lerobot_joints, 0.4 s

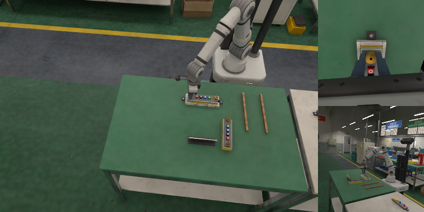R joints 41 18 115 0 46 -137, 406 -298 57, 0 0 -100, -99 -10 0, 23. Torso joints 371. Base. Camera 1262 -396 1206, -55 -6 -83, -11 99 0
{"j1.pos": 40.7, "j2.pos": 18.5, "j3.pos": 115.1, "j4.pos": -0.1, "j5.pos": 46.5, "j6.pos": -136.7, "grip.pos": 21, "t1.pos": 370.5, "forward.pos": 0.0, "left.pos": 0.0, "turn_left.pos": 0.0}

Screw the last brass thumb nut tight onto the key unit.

{"j1.pos": 40.7, "j2.pos": 18.5, "j3.pos": 115.1, "j4.pos": 0.0, "j5.pos": 46.4, "j6.pos": -84.6, "grip.pos": 0, "t1.pos": 370.5, "forward.pos": 0.2, "left.pos": 0.0, "turn_left.pos": 0.0}
